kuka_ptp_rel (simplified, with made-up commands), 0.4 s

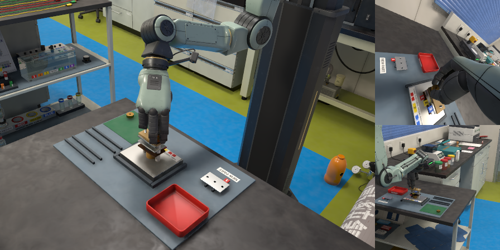R joints 9 7 97 30 -81 -53, 579 35 114, 1 0 -100, 70 71 1, 13, tips 21 38 149, 31 70 150, 8 71 150, -13 52 67. Torso joints 762. Base. Camera 1066 584 641, -61 -57 -56, -71 70 8

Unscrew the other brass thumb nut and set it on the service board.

PTP_REL {A1 0.48, A2 1.21, A3 -1.54, A4 1.49, A5 -2.13, A6 -3.57}
GRIP(0.6)
SET_thumb({thumb_x -0.4, thumb_y -6.4, thumb_z 2.2})
SET_index({index_x 0.8, index_y 3.1, index_z 1.2})
SET_middle({middle_x -0.3, middle_y 3.7, middle_z 1.1})
